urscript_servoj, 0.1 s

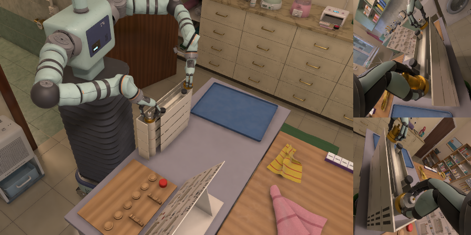R joints 67 79 -77 128 70 -56 66, 414 -209 1099, -1 0 -100, 89 45 -1, 34, tips 12 17 104, 20 64 105, 6 64 105. L joints 74 52 -76 95 106 -53 3, 492 82 1098, 0 2 -100, -41 91 2, 35, tips 15 -16 105, 21 -63 105, 6 -64 105. Torso joints 406. Base. Camera 821 -1034 1968, -23 68 -69, 93 36 4
servoj([1.1713, 1.3838, -1.3504, 2.2313, 1.2299, -0.9758, 1.1503]) # right
rq_move(146) # right
set_thumb([0.012, 0.017, 0.104]) # right
set_index([0.020, 0.064, 0.105]) # right
set_middle([0.006, 0.064, 0.105]) # right
servoj([1.2988, 0.9062, -1.3225, 1.6587, 1.8513, -0.9280, 0.0597]) # left
rq_move(146) # left
set_thumb([0.015, -0.016, 0.105]) # left
set_index([0.021, -0.063, 0.105]) # left
set_middle([0.006, -0.064, 0.105]) # left
set_torso([0.406])
set_base([0.000, 0.000, 0.0000])

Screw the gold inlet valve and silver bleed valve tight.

servoj([1.1938, 1.2770, -1.3516, 2.2981, 1.1813, -1.4434, 1.8878]) # right
rq_move(192) # right
set_thumb([0.014, 0.022, 0.103]) # right
set_index([0.020, 0.060, 0.105]) # right
set_middle([0.006, 0.061, 0.104]) # right
servoj([1.2494, 0.7962, -1.1961, 1.4123, 2.2874, -1.2477, -0.5633]) # left
rq_move(193) # left
set_thumb([0.012, -0.022, 0.104]) # left
set_index([0.020, -0.060, 0.105]) # left
set_middle([0.006, -0.060, 0.104]) # left
set_base([0.000, 0.000, 0.0001])
